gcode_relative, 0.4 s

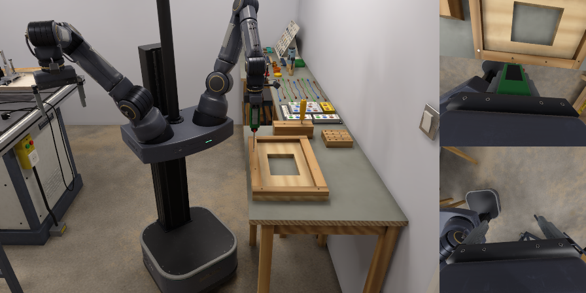R 204 -485 401, 0 0 -100, 0 -100 0, 110. L 300 213 206, 0 1 -100, 82 -57 0, 42. Base. Camera 1305 -619 810, -73 47 -49, 56 83 -2

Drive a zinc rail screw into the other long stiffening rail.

T1 G91 G1 X-0.5 Y-0.3 Z0.0
T2 G91 G1 X-0.4 Y0.3 Z-3.4 A0.0 B0.0 C0.0 S31.9
